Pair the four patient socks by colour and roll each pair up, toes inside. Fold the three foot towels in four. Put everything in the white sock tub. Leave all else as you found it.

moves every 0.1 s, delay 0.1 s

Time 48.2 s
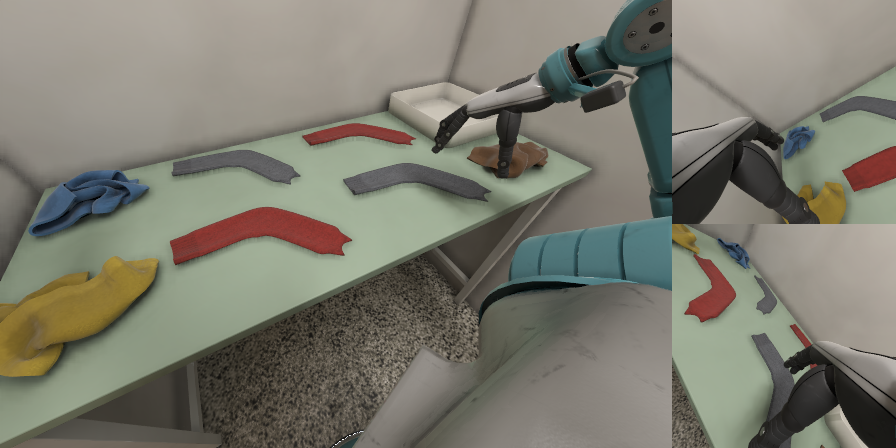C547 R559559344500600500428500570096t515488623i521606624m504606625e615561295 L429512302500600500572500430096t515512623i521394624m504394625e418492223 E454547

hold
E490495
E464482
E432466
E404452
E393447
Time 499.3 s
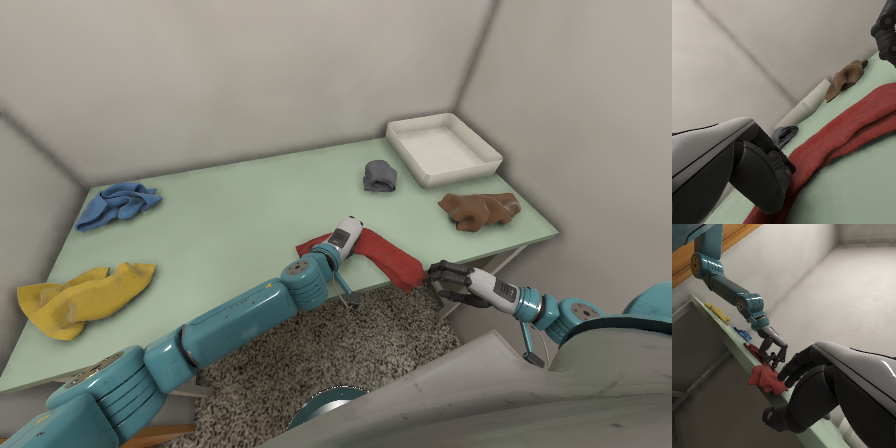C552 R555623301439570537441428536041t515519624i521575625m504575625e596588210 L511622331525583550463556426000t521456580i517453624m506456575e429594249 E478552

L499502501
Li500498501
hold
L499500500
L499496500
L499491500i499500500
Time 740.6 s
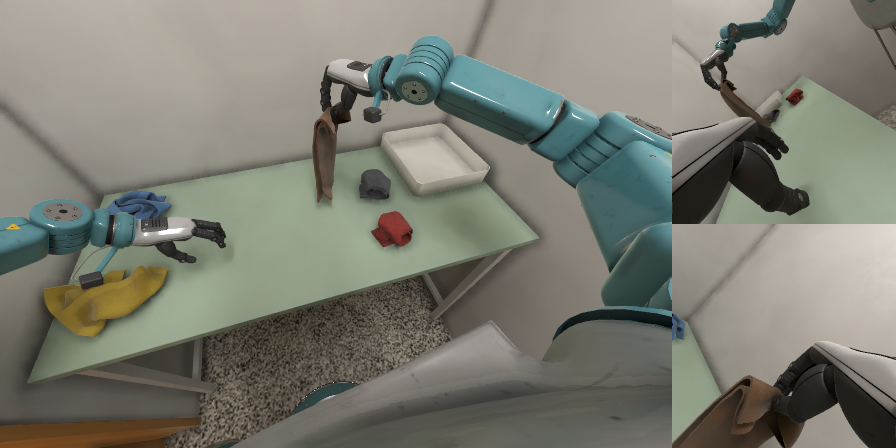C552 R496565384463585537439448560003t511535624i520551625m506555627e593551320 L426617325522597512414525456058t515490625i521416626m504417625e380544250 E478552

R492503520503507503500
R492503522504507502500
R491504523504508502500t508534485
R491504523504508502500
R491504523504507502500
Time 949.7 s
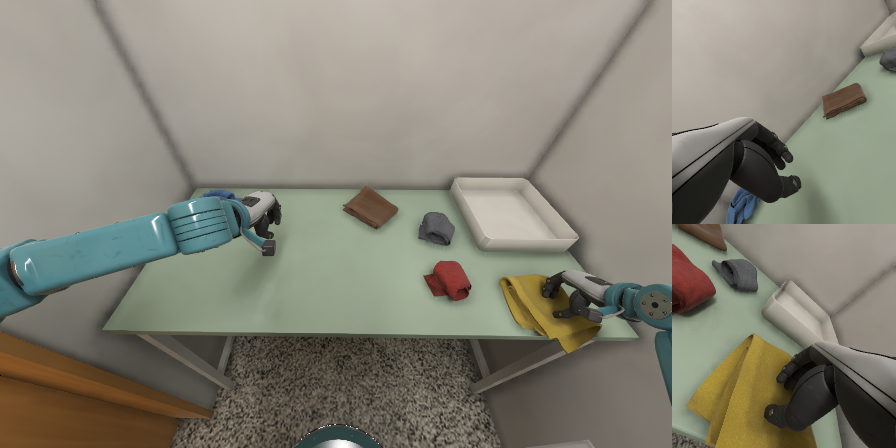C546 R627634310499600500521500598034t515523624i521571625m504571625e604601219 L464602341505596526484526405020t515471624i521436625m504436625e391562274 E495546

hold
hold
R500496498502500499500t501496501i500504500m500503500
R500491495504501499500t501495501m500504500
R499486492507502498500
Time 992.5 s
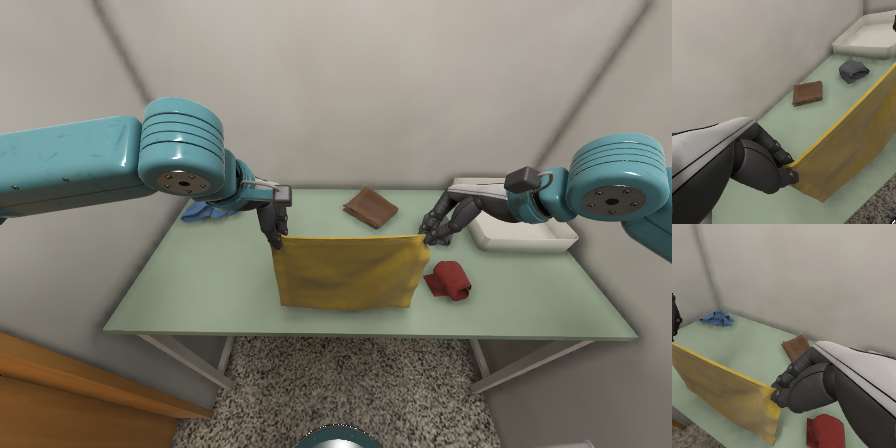C546 R540580315447583483494516599000t517544624i522553626m506541622e626562261 L475581315508598483490484402000t515463625i521451625m506451625e397538283 E495546

hold
hold
hold
hold
hold
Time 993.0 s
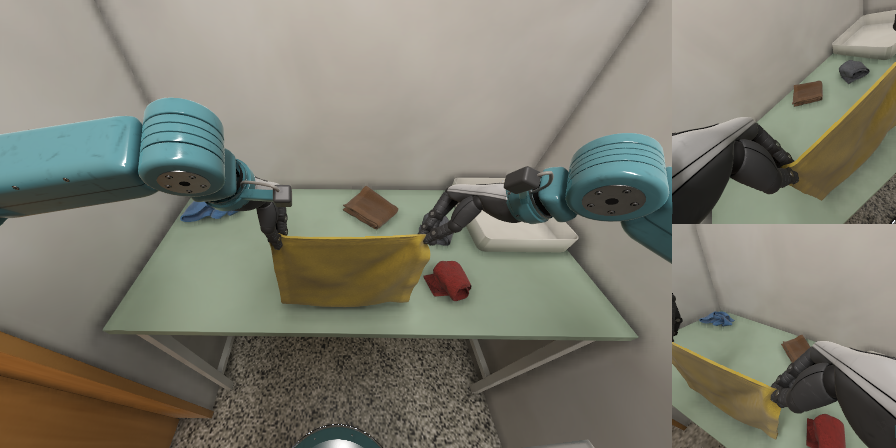C546 R540580315447583483494516599000t517544624i522553626m506541622e626562261 L475582315508598483490484402000t515463625i521451625m506451625e397538283 E495546

hold
hold
hold
hold
hold
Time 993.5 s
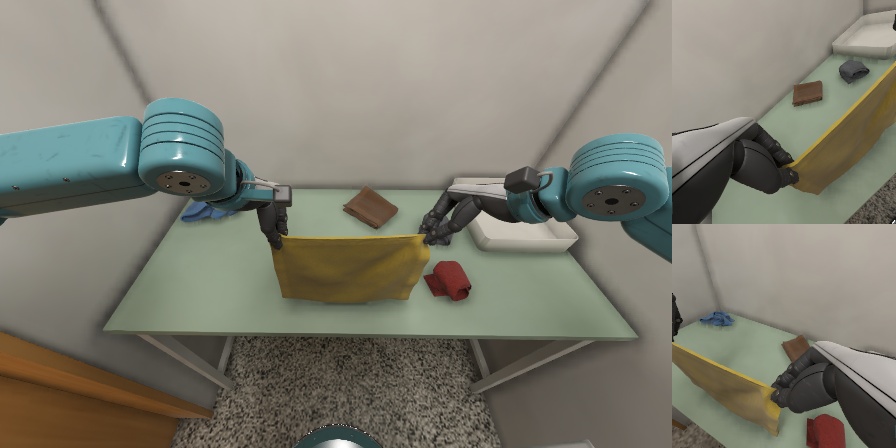C546 R540580315447583483494516599000t517544624i522553626m506541622e626562261 L475582315508598483490484402000t515463625i521451625m506451625e397538283 E495546

hold
hold
hold
hold
hold
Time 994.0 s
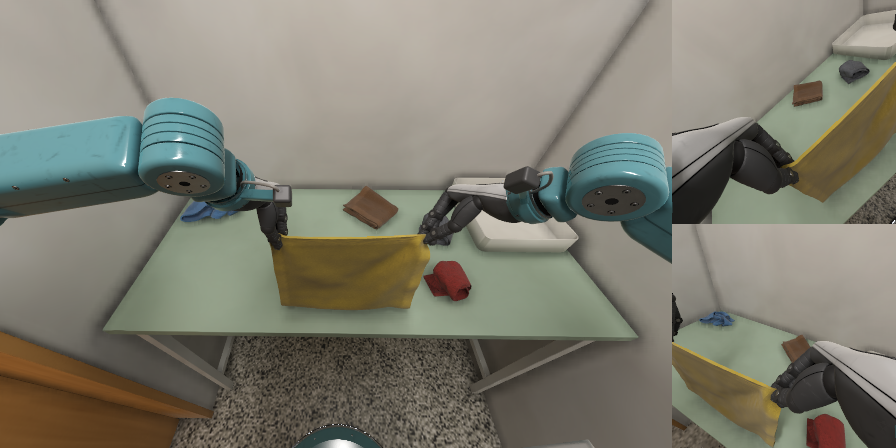C546 R540580315447583483494516599000t517544624i522553626m506541622e626562261 L475582315508598483490484402000t515463625i521451625m506451625e397538283 E495546

hold
hold
hold
hold
hold
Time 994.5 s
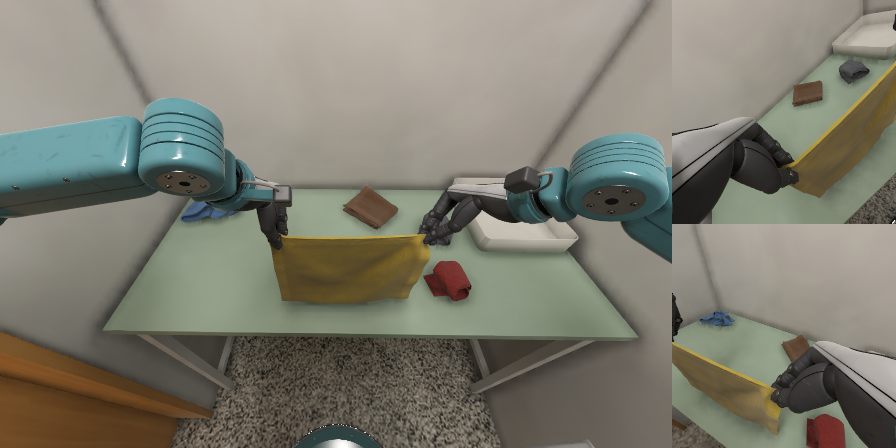C546 R540580315447583483494516599000t517544624i522553626m506541622e626562261 L475582315508598483490484402000t515463625i521451625m506451625e397538283 E495546

hold
hold
hold
hold
hold
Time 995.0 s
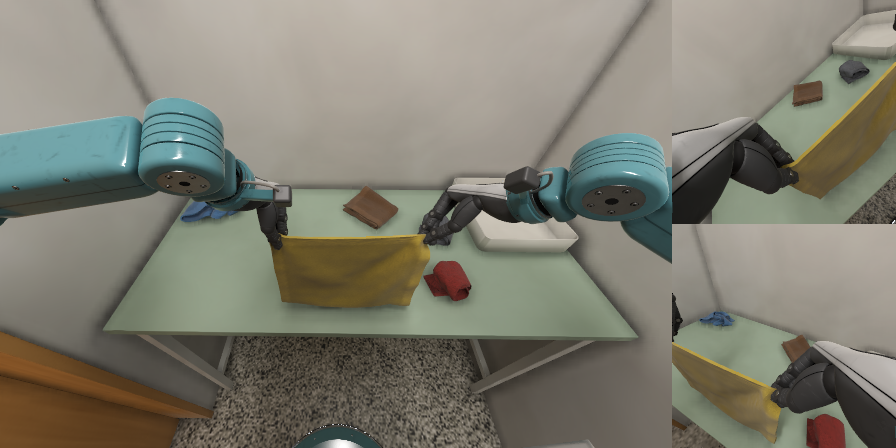C546 R540580315447583483494516599000t517544624i522553626m506541622e626562261 L475582315508598483490484402000t515463625i521451625m506451625e397538283 E495546

hold
hold
hold
hold
hold
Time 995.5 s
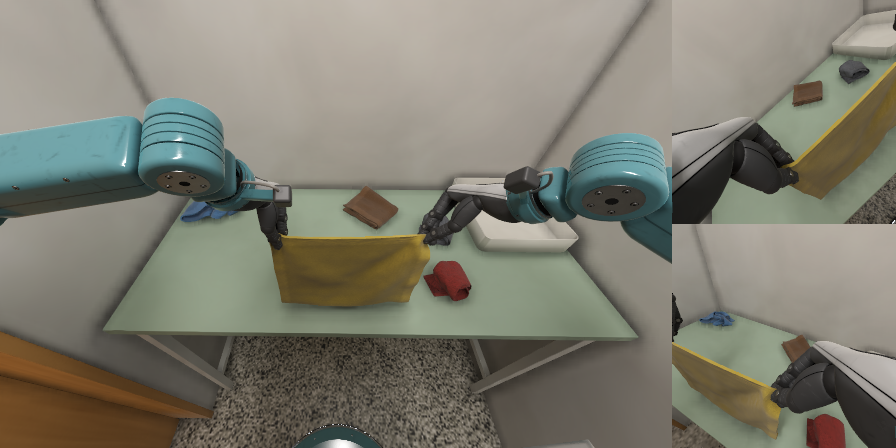C546 R540580315447583483494516599000t517544624i522553626m506541622e626562261 L475582315508598483490484402000t515463625i521451625m506451625e397538283 E495546

hold
hold
hold
hold
hold
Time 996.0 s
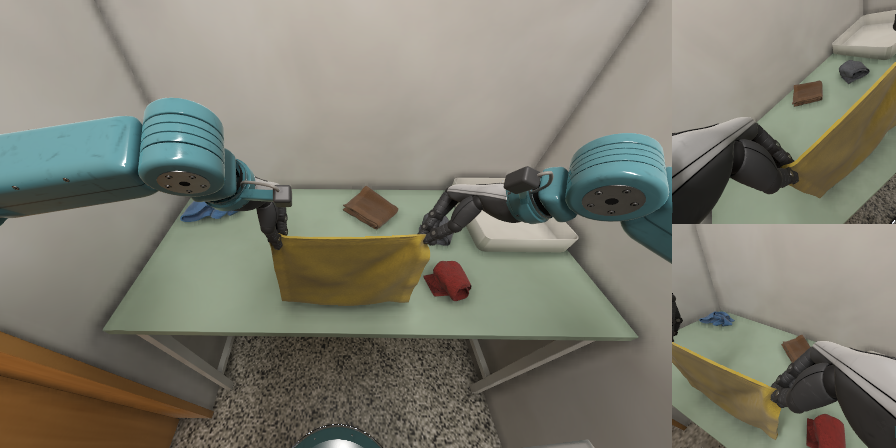C546 R540580315447583483494516599000t517544624i522553626m506541622e626562261 L475582315508598483490484402000t515463625i521451625m506451625e397538283 E495546

hold
R500503502 L500503502
R500506505 L500507505499500499500
R500511509499499499500 L500511509
R500513512498499499500 L499513512
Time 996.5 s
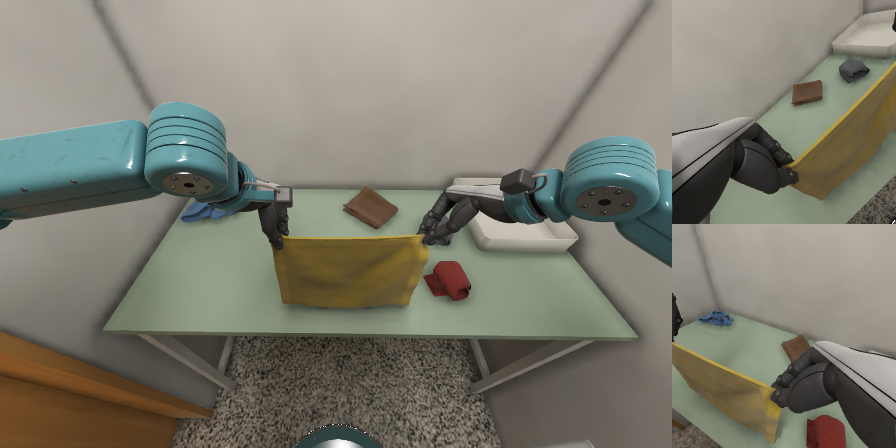C546 R540582317448583483493516599000t517544624i522553626m506541622e625562262 L475583317509598483490483402000t515463625i521451625m506451625e397539283 E495546

R500512516 L500513515499501500500
R501511518 L500510519
R501508521 L500508521
R500506522501501500500 L500507522501500500500
R500505524502501500500 L500505523502500500500
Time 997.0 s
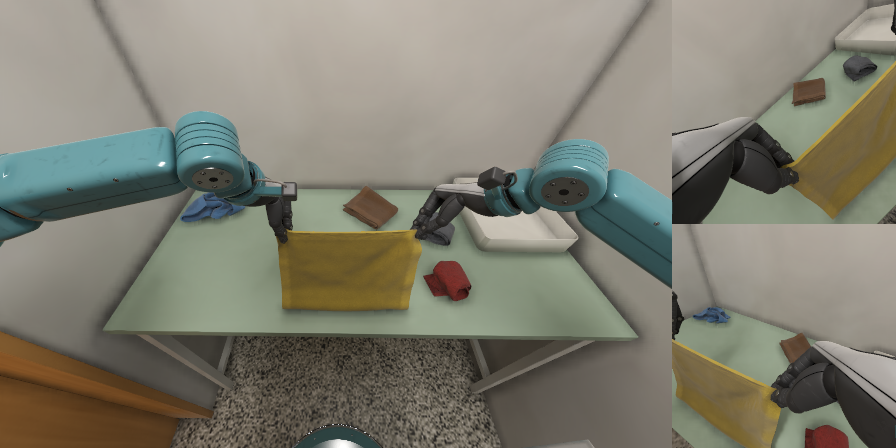C546 R540587326448583481493517598000t517544624i522553626m506541622e621567266 L475589326509598481489482402000t515463625i521451625m506451625e399542284 E495546

R500505524 L500504524502500499500
R500505523502500500500 L500505524502500499500
R500506522502500500500 L499506523502500500500e506501504
R500508521502500500500 L500508520503500500500e506501504
R500510520503500500500 L500510519503500500500
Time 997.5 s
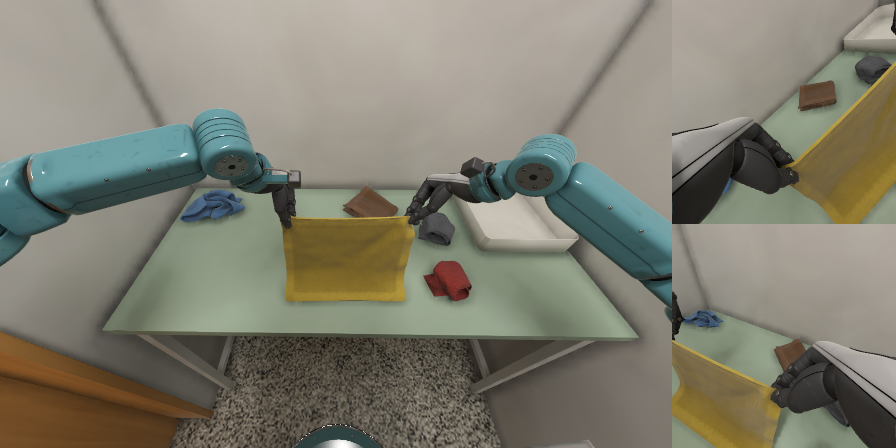C546 R540590338448584484493514599000t517544624i522553626m506541622e616570271 L475592338509598484489486402000t515463625i521451625m506451625e403544286 E495546

R500513518504500500500 L500513518504500500500
R500516516504500500500 L500515517504499499500
R501517516505501500500 L500517516505500499500
R500518516506501501500 L500518515505500499500
R500518515506500501500 L500518515506500499500
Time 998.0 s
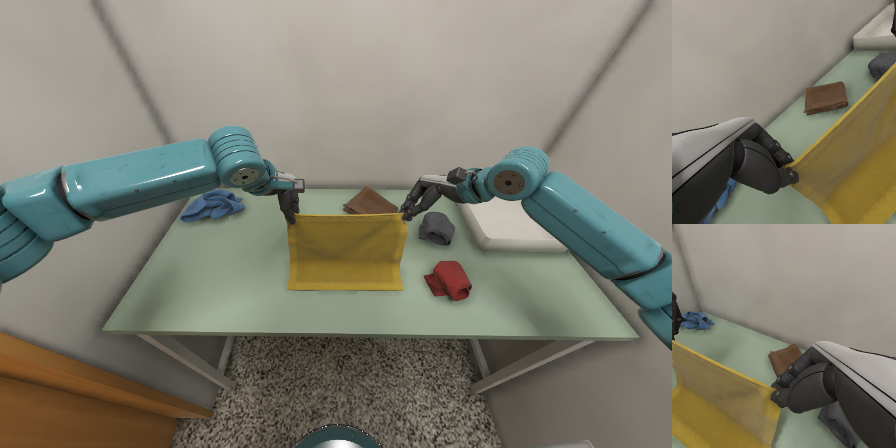C546 R540597347448585490493507599000t517544624i522553626m506541622e613574273 L475599347510599491489493401000t515463625i521451625m506451625e405548287 E495546

R500518515506500500500 L500518515506500499500
R500518515506500500500 L500517515506500500500
R500518514506500500500 L500518514507500500500
R501517512507501501500 L500517512507500499500
R500515510507501501500 L499515510506500499500
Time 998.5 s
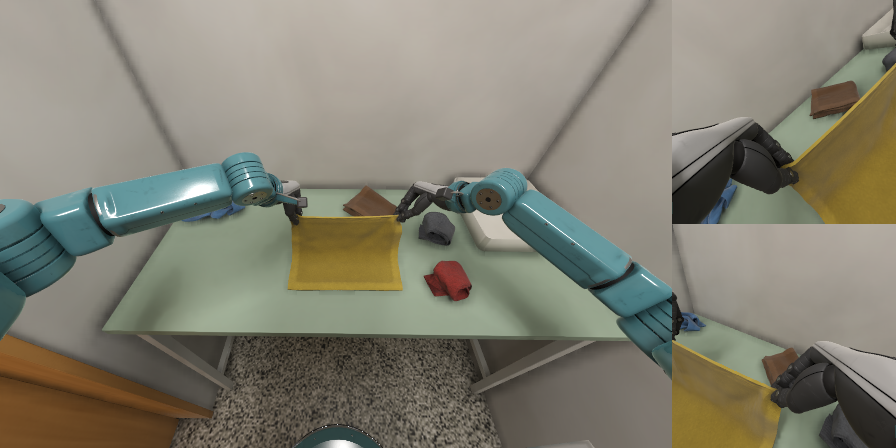C547 R538605359447585499492496600000t517543624i522552626m506541622e608578276 L473607359511599502489504401000t515463625i521451625m506451625e406553290 E495546

R500512508505500500500 L499512508505499499500
R500508506503500500500t503530484 L500508506504499499500
R500504503 L500505503502500500500
R501501501501500500500 Le500497500
hold
